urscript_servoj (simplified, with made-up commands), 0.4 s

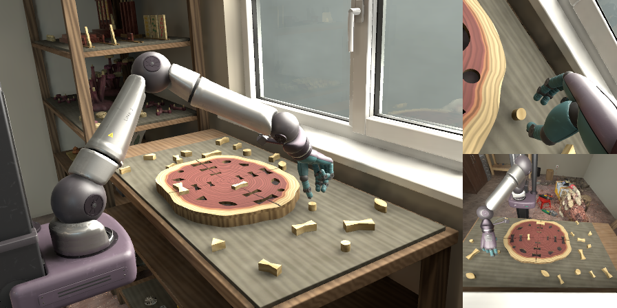R joints -22 47 -49 86 -104 -40 101, 671 -65 72, 5 -14 -99, 96 29 0, 38, tips 15 20 124, 24 73 126, 7 74 125, -10 41 66, -22 39 59. Torso joints 516. Base. Camera -94 -979 582, 46 83 -31, 86 -50 -6
servoj([-0.3839, 0.8162, -0.8553, 1.5084, -1.8138, -0.7017, 1.7591])
rq_move(154)
set_thumb([0.015, 0.020, 0.124])
set_index([0.024, 0.073, 0.126])
set_middle([0.007, 0.074, 0.125])
set_ring([-0.010, 0.041, 0.066])
set_little([-0.022, 0.039, 0.059])
set_torso([0.516])
set_base([0.000, 0.000, 0.0000])

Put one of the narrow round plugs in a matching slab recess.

servoj([-0.3548, 0.8238, -0.8367, 1.5020, -1.7986, -0.7432, 1.7819])
rq_move(171)
set_thumb([0.015, 0.024, 0.124])
set_index([0.023, 0.070, 0.125])
set_middle([0.006, 0.071, 0.125])
set_little([-0.021, 0.039, 0.059])
set_base([0.000, 0.000, 0.0004])
